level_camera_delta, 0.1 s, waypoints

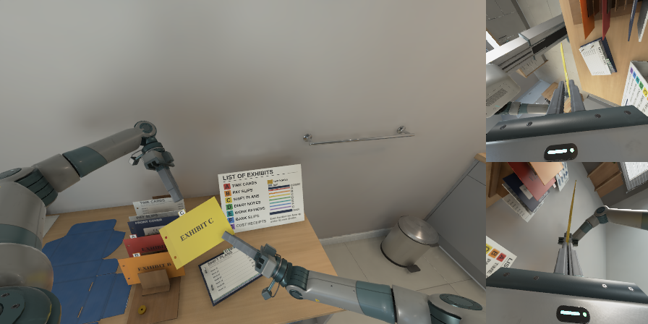R -53 564 365, -86 -29 42, -7 -74 -67, 1. L -222 486 458, 50 63 -60, 3 68 73, 13. Base. Camera 852, 0 59 81, 100 0 0

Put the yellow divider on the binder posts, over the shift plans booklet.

R530534501479501500499 L460521522515502516500 B500500500
